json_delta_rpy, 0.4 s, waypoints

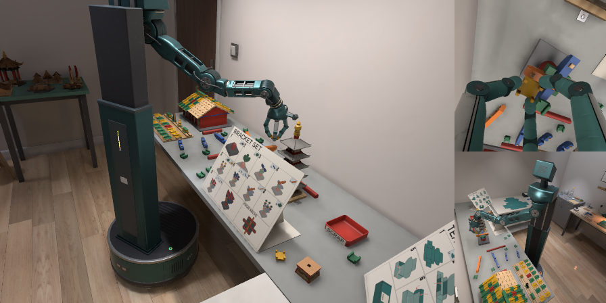R 247 -586 165, 1 -1 -100, -78 63 -1, 32, tips 0 -23 152, 21 12 152, -22 13 152. Base. Camera -996 -1025 729, 78 43 -45, 51 -86 5

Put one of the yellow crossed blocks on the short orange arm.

{"arm": {"position": {"x": -5.3, "y": -1.9, "z": -15.4}, "rotation": {"roll": -0.2, "pitch": 0.1, "yaw": 0.2}, "grip": 0.11, "thumb": {"thumb_x": 0.0, "thumb_y": 1.8, "thumb_z": -0.5}, "index": {"index_x": -6.0, "index_y": -2.0, "index_z": -3.0}, "middle": {"middle_x": 5.2, "middle_y": -3.5, "middle_z": -1.8}}}
